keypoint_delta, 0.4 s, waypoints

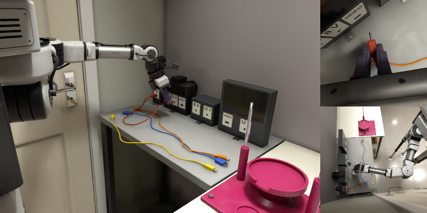R 40 361 1040, 38 92 12, 31 0 -95, 12. Base. Camera 443, 1 35 94, 100 -2 0

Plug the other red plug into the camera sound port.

R463510563482499517487500546
